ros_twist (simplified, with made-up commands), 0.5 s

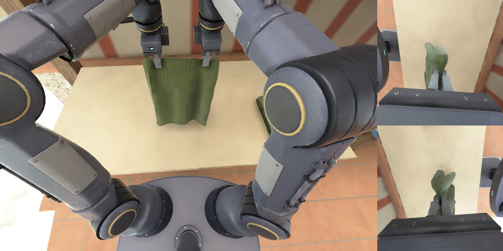R 491 -52 411, 17 1 -98, -98 -6 -17, 7. L 479 106 411, 18 1 -98, 98 6 18, 8. Base. Camera 41 2 732, 52 0 -86, 1 -100 0

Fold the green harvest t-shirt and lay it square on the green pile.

right_twist: {linear: {x: 0.000, y: -0.001, z: 0.001}, angular: {x: 0.00, y: 0.00, z: 0.00}}
right_gripper: {position: 0.004}
left_twist: {linear: {x: 0.000, y: -0.001, z: 0.000}, angular: {x: 0.00, y: 0.00, z: 0.00}}
left_gripper: {position: 0.006}
cmd_vel: {linear: {x: 0.008, y: -0.124}, angular: {z: 0.000}}
